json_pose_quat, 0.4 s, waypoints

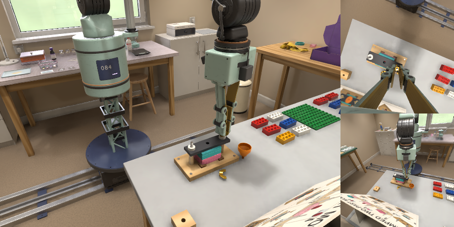R 951 161 119, 0 0 -100, -24 97 0, 13. Camera 1393 -244 500, -78 39 -49, 46 89 -3
{"arm": {"position": [0.951, 0.161, 0.119], "rotation": [0.002, -0.122, 0.993, -0.002], "gripper": 0.013}}

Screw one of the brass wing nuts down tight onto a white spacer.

{"arm": {"rotation": [0.001, 0.087, 0.996, 0.000], "gripper": 0.012}}
